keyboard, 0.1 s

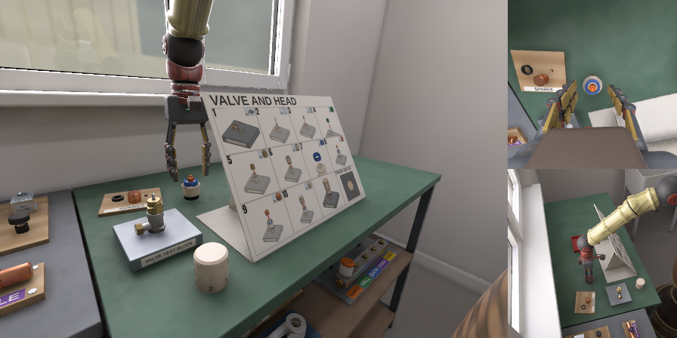R -154 190 554, 0 100 0, 87 0 49, 66. Base. Camera 1046, 1 31 95, 100 -4 0

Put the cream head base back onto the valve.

> f7
